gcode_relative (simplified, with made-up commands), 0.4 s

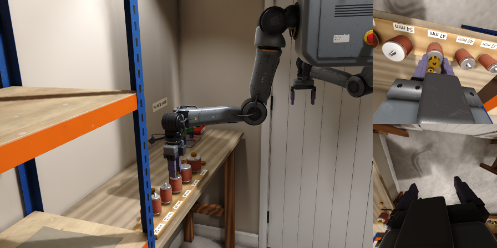R 535 8 255, 0 0 -100, 0 -100 0, 94. L -51 622 109, 0 0 -100, -96 27 0, 37. Base. Camera -1302 432 668, 96 10 -27, 10 -99 -4

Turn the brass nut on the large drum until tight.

T2 G91 G1 X0.5 Y0.2 Z-0.1 A-0.1 B0.0 C47.9 S37.1
